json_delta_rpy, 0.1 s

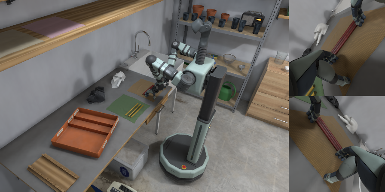R 406 -76 862, 1 3 -100, 99 13 2, 64, tips 12 1 104, 18 77 106, 3 78 105, -11 78 102. L 404 87 862, 0 -1 -100, -99 13 -1, 64, tips 13 -1 105, 18 -78 105, 4 -77 105, -10 -78 102. Base. Camera -305 1377 2039, 41 -67 -62, -84 -54 3

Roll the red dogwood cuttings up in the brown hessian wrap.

{"right": {"grip": 0.78, "thumb": {"thumb_x": -1.0, "thumb_y": 6.8, "thumb_z": 0.7}, "index": {"index_x": 0.0, "index_y": -2.1, "index_z": 0.0}, "middle": {"middle_x": 0.0, "middle_y": -1.0, "middle_z": -0.1}, "ring": {"ring_x": 0.0, "ring_y": -2.6, "ring_z": 0.0}}, "left": {"position": {"x": 0.5, "y": 0.3, "z": -0.4}, "grip": 0.75, "thumb": {"thumb_x": 0.3, "thumb_y": -4.5, "thumb_z": -0.1}, "index": {"index_x": 0.0, "index_y": 2.6, "index_z": 0.0}, "middle": {"middle_x": -0.7, "middle_y": 1.7, "middle_z": 0.0}, "ring": {"ring_x": 0.0, "ring_y": 3.0, "ring_z": 0.0}}}
